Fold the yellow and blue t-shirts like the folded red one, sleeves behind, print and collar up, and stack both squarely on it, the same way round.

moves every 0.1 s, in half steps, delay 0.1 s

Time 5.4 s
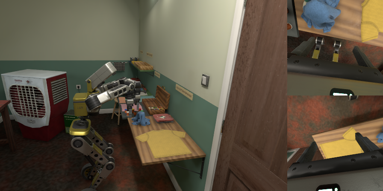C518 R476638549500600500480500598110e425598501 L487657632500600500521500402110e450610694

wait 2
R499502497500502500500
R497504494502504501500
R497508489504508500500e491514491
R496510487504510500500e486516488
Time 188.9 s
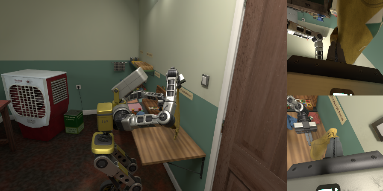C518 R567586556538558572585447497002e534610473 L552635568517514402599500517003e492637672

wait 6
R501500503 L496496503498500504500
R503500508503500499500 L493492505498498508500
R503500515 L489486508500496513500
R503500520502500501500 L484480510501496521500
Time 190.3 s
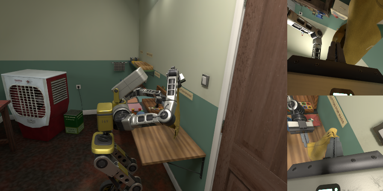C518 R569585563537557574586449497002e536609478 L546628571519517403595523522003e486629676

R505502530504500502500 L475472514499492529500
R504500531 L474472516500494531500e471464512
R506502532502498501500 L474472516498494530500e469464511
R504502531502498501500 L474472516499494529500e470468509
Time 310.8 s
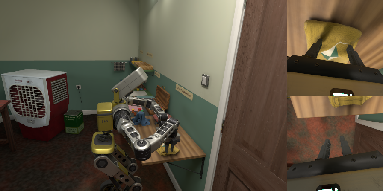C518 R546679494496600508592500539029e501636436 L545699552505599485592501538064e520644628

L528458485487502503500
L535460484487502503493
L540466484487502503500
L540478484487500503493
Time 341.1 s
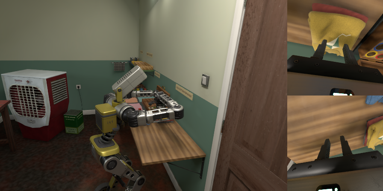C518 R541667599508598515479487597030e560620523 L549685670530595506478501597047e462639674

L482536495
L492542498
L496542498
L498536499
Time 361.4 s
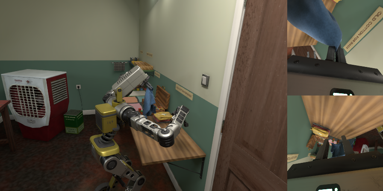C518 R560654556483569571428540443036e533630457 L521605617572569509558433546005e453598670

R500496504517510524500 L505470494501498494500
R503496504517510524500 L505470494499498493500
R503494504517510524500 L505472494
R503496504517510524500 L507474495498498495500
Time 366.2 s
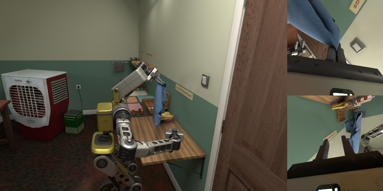C518 R555650516514514598401500514036e483632430 L541586580580557481560426529004e495590653

hold
hold
hold
hold
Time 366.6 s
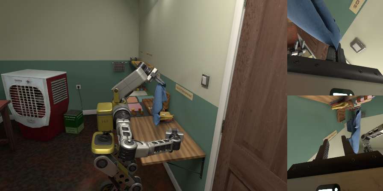C518 R555650516514514598401500514036e483632430 L541586580580557481560426529004e495590653

hold
hold
hold
hold
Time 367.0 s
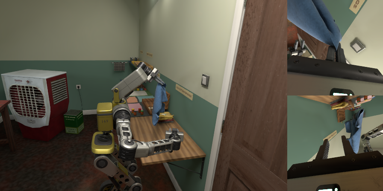C518 R555650516514514598401500514036e483632430 L541586580580557481560426529004e495590653

hold
hold
hold
hold
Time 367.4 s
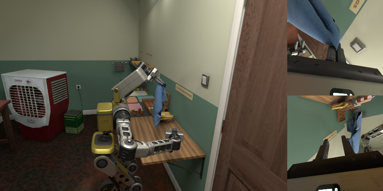C518 R555650516514514598401500514036e483632430 L541586580580557481560426529004e495590653

hold
hold
hold
hold
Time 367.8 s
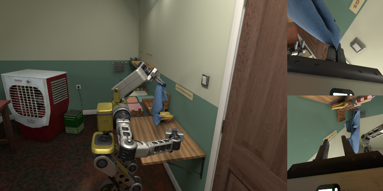C518 R555650516514514598401500514036e483632430 L541586580580557481560426529004e495590653

hold
hold
hold
hold
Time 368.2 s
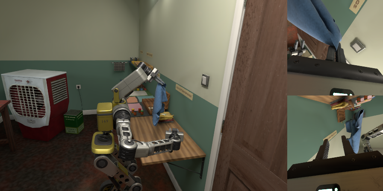C518 R555650516514514598401500514036e483632430 L541586580580557481560426529004e495590653

hold
hold
hold
hold
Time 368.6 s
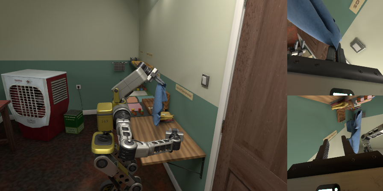C518 R555650516514514598401500514036e483632430 L541586580580557481560426529004e495590653

hold
hold
hold
hold
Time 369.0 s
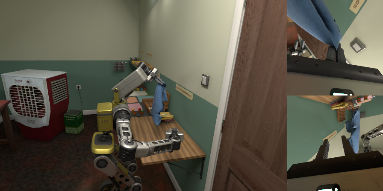C518 R555650516514514598401500514036e483632430 L541586580580557481560426529004e495590653

hold
hold
hold
hold
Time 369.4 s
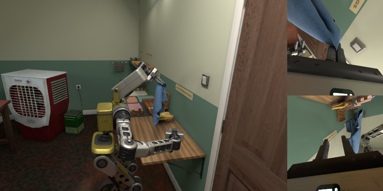C518 R555650516514514598401500514036e483632430 L541586580580557481560426529004e495590653

hold
hold
hold
hold
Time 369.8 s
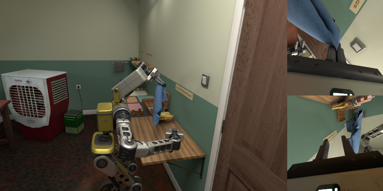C518 R555650516514514598401500514036e483632430 L541586580580557481560426529004e495590653

hold
hold
hold
hold
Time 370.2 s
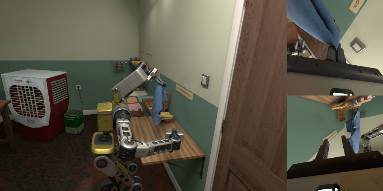C518 R555650516514514598401500514036e483632430 L541586580580557481560426529004e495590653

hold
hold
hold
hold
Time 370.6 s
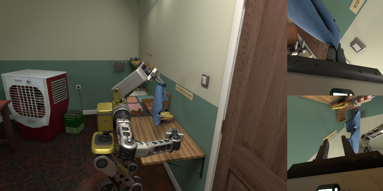C518 R555650516514514598401500514036e483632430 L541586580580557481560426529004e495590653

hold
hold
hold
hold
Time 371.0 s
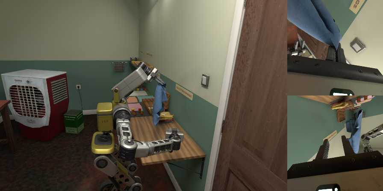C518 R555650516514514598401500514036e483632430 L541586580580557481560426529004e495590653

hold
hold
hold
hold
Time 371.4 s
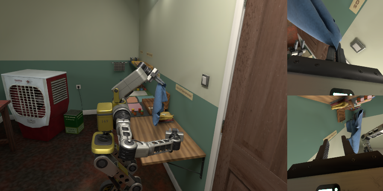C518 R555650516514514598401500514036e483632430 L541586580580557481560426529004e495590653

hold
hold
hold
hold
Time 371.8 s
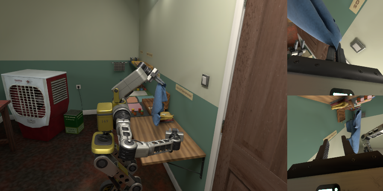C518 R555650516514514598401500514036e483632430 L541586580580557481560426529004e495590653

hold
hold
hold
hold
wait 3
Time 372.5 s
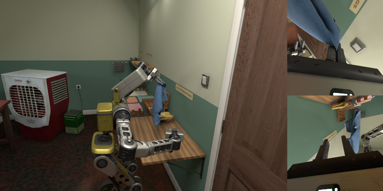C518 R555650516514514598401500514036e483632430 L541586580580557481560426529004e495590653

hold
hold
hold
hold
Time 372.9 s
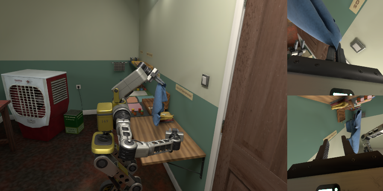C518 R555650516514514598401500514036e483632430 L541586580580557481560426529004e495590653

hold
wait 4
R503494508500498500500
R506486519500494500500
R509476530500488500500
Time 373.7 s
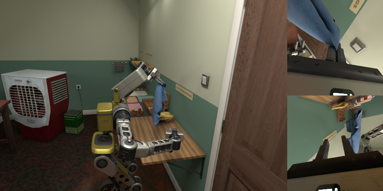C518 R555650517513514598401500513036e485632430 L541586580580557481560426529004e495590653

R514468539498484499503
R515460549498480499500
R519456555497478501500
R520452558497478501500
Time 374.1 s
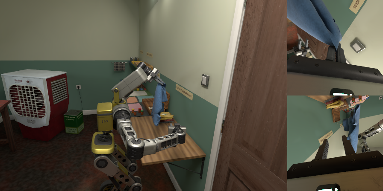C518 R558642526500515599400500500039e499632435 L541586580580557481560426529004e495590653

R520452558498478499500
R520452558500478500500
R520452558500478500503
R520452558498478499500
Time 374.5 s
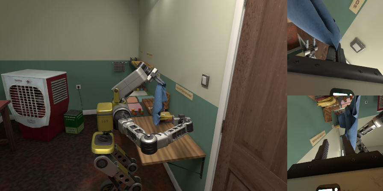C518 R562633537485516598401500485039e511630442 L541586580580557481560426529004e495590653

R518454557498478499500
R517458549500480500500
R515466541500484500500e546476555
R511474531500488500500
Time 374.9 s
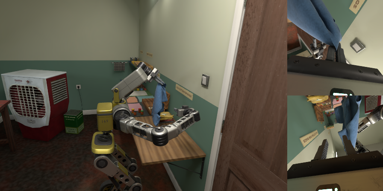C518 R567622550468517593405500467042e528624457 L541586580580557481560426529004e495590653

R507482522500492500500
R503492511
hold
hold
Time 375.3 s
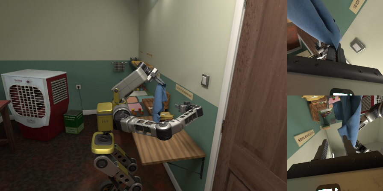C518 R568619554463517591407500463042e530623461 L541586580580557481560426529004e495590653

hold
L500500500500504500500
R501500498 L502500501500506500500
R499500497 L501500503500510500500
R500500496 L501500503500514500500
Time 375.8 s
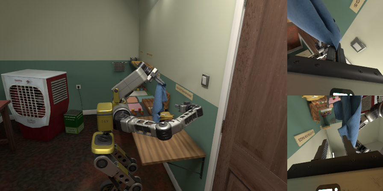C518 R568619553463517592407500463042e530623461 L541586580579557479561426528004e495591654

R498502495500502500500 L503500504500518500500
R498502495 L503500504500522500500
R498502495 L504500502500522500500
R498502495 L503500504500522500500
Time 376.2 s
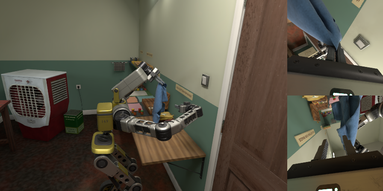C518 R567620552464517592407500464042e529623460 L541586581575557467564426519004e495596658

R497502494500502500500 L503500504500522500500
L503498504500522500500
R498500495 L503500504500522500500
R498502495498502499500 L503500504500522500500
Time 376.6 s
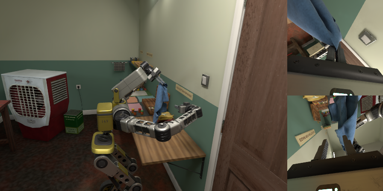C518 R567620551465517592406500465042e529623459 L542585582570557457566426509004e495600661

R497502494 L503500504500522500500
R497502494 L504500502500522500500
R497502496 L504500502500522500500
R497502496500502500500 L503500504502522501500
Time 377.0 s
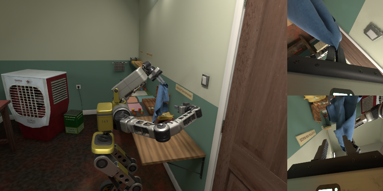C518 R566620550466518592406500466042e528623457 L542586582562557446567426499004e496605662

R496502495 L503500504500522500500
R497502494 L502500501500522500500
R498502495 L504500502500522500500
R496502495500502500500 L503500504500522500500
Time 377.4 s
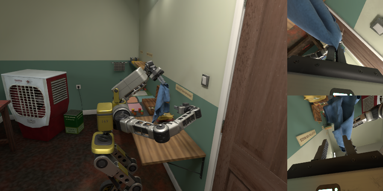C518 R566621549467518593406500467042e526624456 L543585583551557435565426486004e498609663

R496502495 L503500504500522500500
R496500495 L501500503503522499500
R498502495 L504502502502520501500
R497502496500502500500 L504500502500520500500
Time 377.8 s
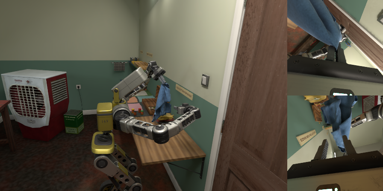C518 R565621548468518593405500467042e525624455 L544586584541557429563426477004e500611662

R496502495 L503500504500522500500
R496502495 L501500503500522500500
R497502496500502500500 L502500501500522500500
R497502496 L504500502500522500500
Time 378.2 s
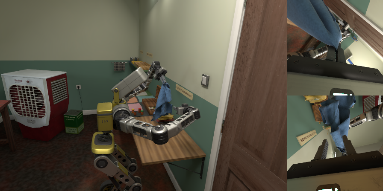C518 R564621547469518593405500468042e524624453 L544586584528557423558426466004e503613659

R496502495 L503500504500520500500
L503500504500516500500
R496500498 L502500501501512498500
L500500500500508500500
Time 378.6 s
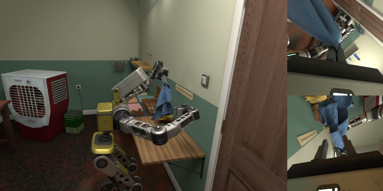C518 R564622546470518594405500469042e523624452 L545586585518557420553426459004e505614657

L500500500
R500500500500502500500
hold
hold
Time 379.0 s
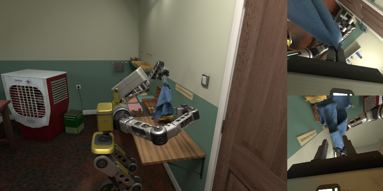C518 R563622546470518594405500470042e523624452 L545586585515557419551426457004e506614656

hold
hold
hold
hold
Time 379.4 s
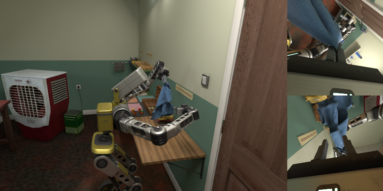C518 R563622546471518594405500470042e523624452 L545586585515557419551426457004e506614656

hold
hold
hold
hold
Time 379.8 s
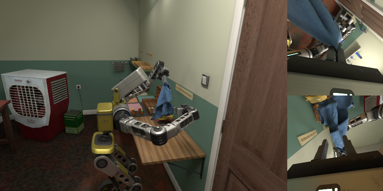C518 R563622546471518594405500470042e523624452 L545586585515557419551426458004e506614656

hold
hold
hold
hold
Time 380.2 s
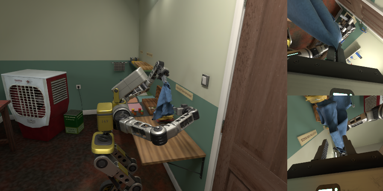C518 R563622546471518594405500470042e523624452 L545586585515557419551426458004e506614656

hold
hold
hold
hold
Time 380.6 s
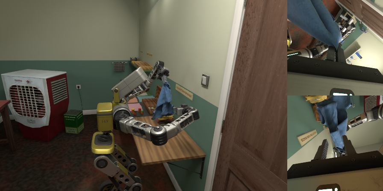C518 R563622546471518594405500470042e523624452 L545586585515557419552426458004e506614656

hold
hold
hold
hold
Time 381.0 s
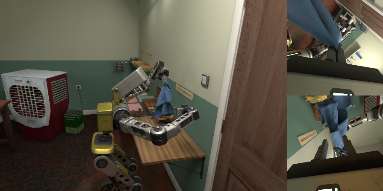C518 R563622546471518594405500470042e523624452 L545586585515557419552426458004e506614656

hold
hold
hold
hold
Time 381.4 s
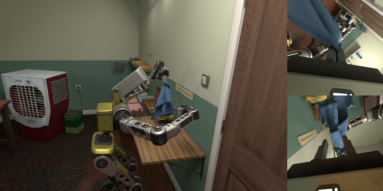C518 R563622546471518594405500470042e523624452 L545586585515557419551426458004e506614656

hold
hold
hold
hold
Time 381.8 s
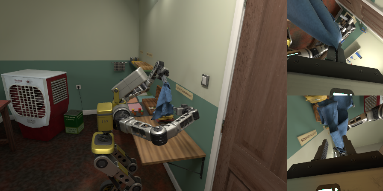C518 R563622546471518594405500470042e523624452 L545586585515557419551426458004e506614656

hold
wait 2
R500500500502496501503 L497500501501502498500
R499498502502494501500 L494500499501504498500
R497498505500492500500 L489500499500506500500
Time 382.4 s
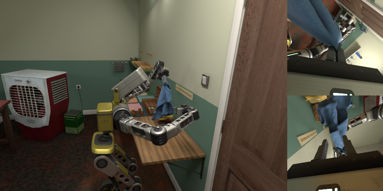C518 R563622546469517594405500469045e523625452 L545586585515557419551425457004e506614656

R494498508500488500500 L487500500500508500500
R494496508502486501500 L482500500500508500500
R493496510502484501500 L480500499502508501500
R492496512502482501503 L480500499502510501500
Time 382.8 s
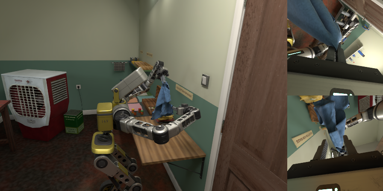C518 R562621548461516590408500460045e527624457 L541586585511557418548425454004e506614657

R492496512502482501500 L480500499500512500500
R492496512502482501500 L480500499500510500500
R492496512502482501500 L479500498500510500500
R492498512502482501500 L479500498500510500500
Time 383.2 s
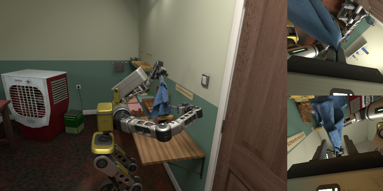C518 R561620550450515585414500449048e531624461 L538586585505557418546426451004e506615656

R492498512502482501503 L480500499500510500500
R491496513502482501500 L481500497500510500500
R491496513500482500500 L481500497500510500500
R491498513500482500500 L481500497500510500500
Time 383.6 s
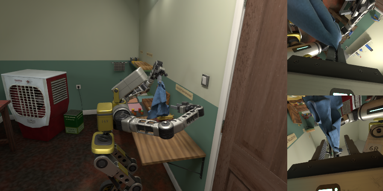C518 R558619553437514577423500437051e536624470 L533586584498557418541426448004e506616656

R491496513502482501500 L481498497500510500500
R488496514501482503500 L481500497500510500500
R488496514501484503503 L481500497500510500500
R488498514502484501500 L481500497500510500500
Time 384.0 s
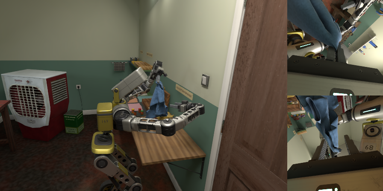C518 R556619556428513568432500427052e539624477 L529586583492557418538425445004e507616656

R488498514502482501500 L482500495500510500500
R487498516500482500500 L482500495500510500500
R486498518499482502500 L481500497500510500500
R486496518501482503500 L481500497501510498500
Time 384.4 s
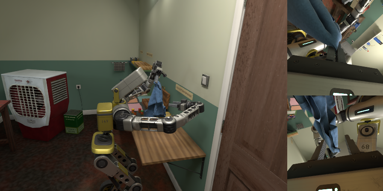C518 R554618559419512558442500419054e541624486 L525586583486557419534425442004e508616655

R486498518502482501500 L483500498501510498500
R487498516502484501500 L485500499500508500500
R491498513502488501500 L488500498502508501500
R493498510500490500500 L490500497502506501500
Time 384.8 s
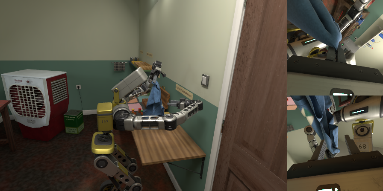C518 R551618562413511548451500413054e543624492 L522586582482557420530425441004e508617654

R495498506500494500500 L492500498500504500500
L496500500
hold
hold
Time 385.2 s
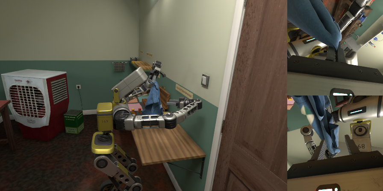C518 R550617564411510544456500410054e543624495 L520586582479557420528426439004e508617654

hold
hold
hold
hold
